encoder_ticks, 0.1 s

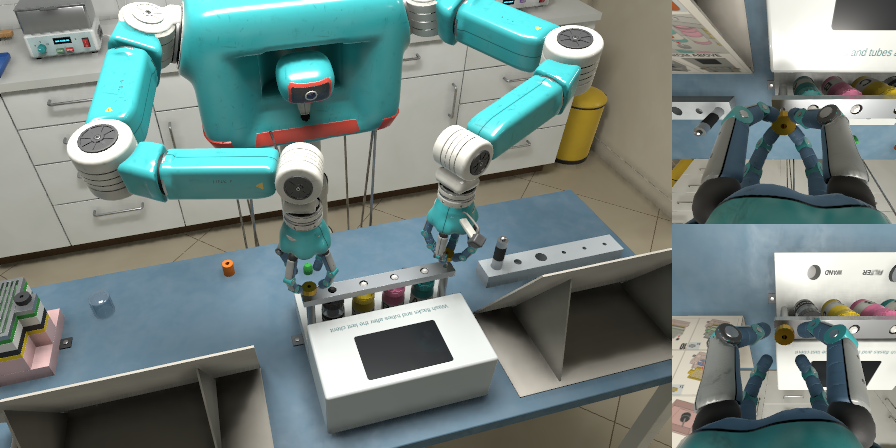R joints 72 30 -69 92 78 -91 29, 446 -75 185, -1 0 -100, 71 70 -1, 44, tips 0 -28 123, 28 0 123, 0 29 123, -29 0 123. L joints 75 49 -80 101 -96 79 23, 448 179 174, 0 0 -100, 70 -71 0, 17, tips 0 15 120, 16 0 120, 0 -15 120, -15 0 120. Torso joints 589. Base. Camera 1069 -171 838, -74 18 -65, 25 97 -2
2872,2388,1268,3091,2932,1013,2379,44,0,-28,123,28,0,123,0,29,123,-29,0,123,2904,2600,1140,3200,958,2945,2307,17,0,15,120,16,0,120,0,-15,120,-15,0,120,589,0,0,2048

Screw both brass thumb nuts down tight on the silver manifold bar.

2872,2388,1268,3091,2932,1014,2379,44,0,-28,123,29,0,123,0,29,123,-28,0,123,2887,2609,1142,3209,948,2923,2305,3,0,-10,102,-20,0,90,0,20,91,21,0,89,589,0,0,2048
